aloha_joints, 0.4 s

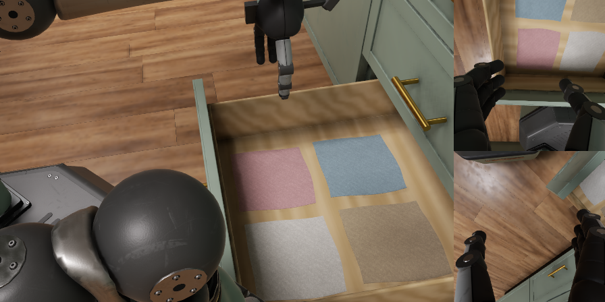R joints 8 -8 -38 82 -20 -94 -31, 403 79 412, 0 0 -100, 0 100 0, 126, tips 0 -75 145, 23 74 147, 0 74 147, -23 74 147. L joints -7 -8 57 103 28 -93 47, 204 530 395, 0 0 -100, 69 -73 0, 81, tips 0 55 146, 23 -44 147, 0 -44 147, -23 -44 147. Torso joints 473. Camera 526 5 863, -44 51 -74, 80 60 -7
[-0.116, -0.141, 1.001, 1.804, 0.495, -1.627, 0.827, 0.64, 0.000, 0.055, 0.146, 0.023, -0.044, 0.147, 0.000, -0.044, 0.147, -0.023, -0.044, 0.147, 0.144, -0.144, -0.668, 1.433, -0.354, -1.639, -0.537, 1.00, 0.000, -0.075, 0.145, 0.023, 0.074, 0.147, 0.000, 0.074, 0.147, -0.023, 0.074, 0.147, 0.473]

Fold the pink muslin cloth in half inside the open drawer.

[-0.123, -0.137, 1.003, 1.802, 0.503, -1.632, 0.839, 0.40, 0.000, 0.040, 0.145, 0.023, -0.025, 0.147, 0.000, -0.025, 0.147, -0.023, -0.025, 0.147, 0.144, -0.144, -0.668, 1.433, -0.354, -1.639, -0.537, 1.00, 0.000, -0.075, 0.145, 0.023, 0.074, 0.147, 0.000, 0.074, 0.147, -0.023, 0.074, 0.147, 0.473]
